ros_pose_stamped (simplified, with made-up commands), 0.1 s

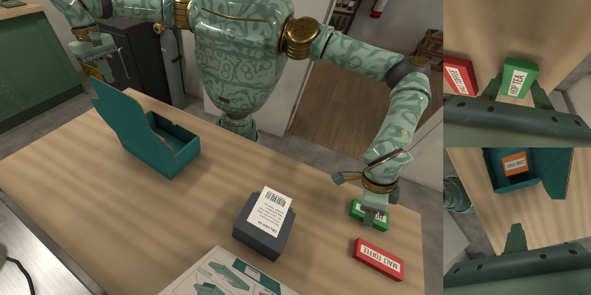R 492 -247 202, 1 12 -99, 100 -9 -1, 0. L 404 618 18, 1 33 -94, -100 1 0, 58. Base. Camera 829 379 550, -58 -33 -74, -52 86 2
right_pose: {position: {x: 0.4921, y: -0.2467, z: 0.2021}, orientation: {x: -0.736, y: -0.674, z: -0.044, w: 0.044}}
right_gripper: {position: 0.0000}
left_pose: {position: {x: 0.4038, y: 0.6184, z: 0.0179}, orientation: {x: -0.694, y: 0.700, z: 0.118, w: 0.121}}
left_gripper: {position: 0.0576}
base: {forward: 0.0000, left: 0.0000, turn_left: 0.000}

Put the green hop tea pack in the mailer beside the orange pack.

right_pose: {position: {x: 0.4921, y: -0.2468, z: 0.2021}, orientation: {x: -0.736, y: -0.674, z: -0.044, w: 0.044}}
right_gripper: {position: 0.0005}
left_pose: {position: {x: 0.4042, y: 0.6185, z: 0.0184}, orientation: {x: -0.694, y: 0.700, z: 0.118, w: 0.121}}
left_gripper: {position: 0.0536}
base: {forward: 0.0000, left: 0.0001, turn_left: 0.000}
